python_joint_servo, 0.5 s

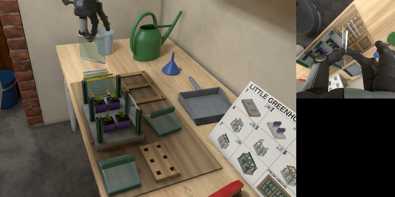R joints -26 20 18 112 -7 41 -2, 522 409 353, 9 11 -99, 64 76 14, 0, tips 0 -11 175, 30 95 176, 0 9 177, -30 97 176. Torso joints 570. Base. Camera 339 -653 787, 33 75 -57, 93 -36 6
arm.servo_j([-0.456, 0.345, 0.310, 1.958, -0.130, 0.719, -0.037])
arm.gripper.move(0.000)
arm.move_thumb(0.000, -0.011, 0.175)
arm.move_index(0.030, 0.095, 0.176)
arm.move_middle(0.000, 0.009, 0.177)
arm.move_ring(-0.030, 0.097, 0.176)
torso.move(0.570)
base.move(0.000, 0.000, 0.000)

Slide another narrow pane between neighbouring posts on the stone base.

arm.servo_j([-0.400, 0.183, 0.213, 2.166, -0.084, 0.661, 0.175])
arm.move_thumb(0.000, 0.009, 0.164)
arm.move_middle(0.000, -0.022, 0.158)
